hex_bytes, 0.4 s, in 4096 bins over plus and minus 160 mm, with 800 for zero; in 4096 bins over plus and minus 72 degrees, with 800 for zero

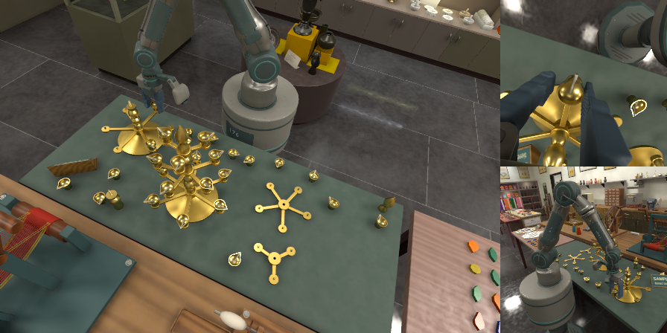R -307 803 858, 2 100 -2, 91 -2 -40, 47. Base. Camera 878, 7 81 59, 100 -9 0

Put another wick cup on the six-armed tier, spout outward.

80780F8008008008007A8800800800
